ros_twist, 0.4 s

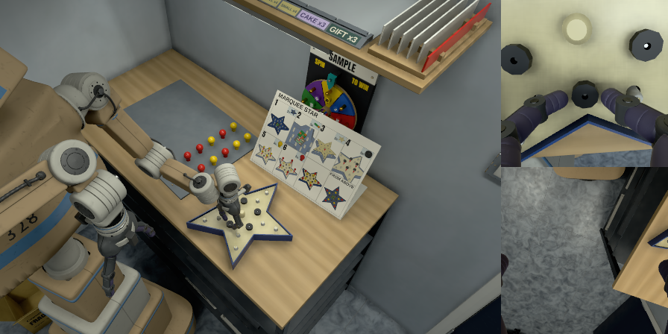R 347 -20 403, 0 0 -100, 0 100 0, 126, tips 0 -74 146, 0 74 147. L 392 337 54, 0 0 -100, 92 -39 0, 28, tips 0 22 146, 0 -22 146. Base. Camera 718 -253 1158, -25 58 -77, 91 41 1

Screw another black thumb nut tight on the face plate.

right_twist: {linear: {x: 0.000, y: 0.000, z: 0.000}, angular: {x: 0.00, y: 0.00, z: 0.00}}
right_gripper: {position: 0.126}
right_thumb: {thumb_x: 0.000, thumb_y: 0.000, thumb_z: 0.000}
right_index: {index_x: 0.000, index_y: 0.000, index_z: 0.000}
left_twist: {linear: {x: 0.000, y: 0.000, z: -0.009}, angular: {x: 0.00, y: 0.00, z: 0.03}}
left_gripper: {position: 0.028}
left_thumb: {thumb_x: 0.000, thumb_y: 0.000, thumb_z: 0.000}
left_index: {index_x: 0.000, index_y: 0.000, index_z: 0.000}
cmd_vel: {linear: {x: 0.000, y: 0.000}, angular: {z: 0.000}}
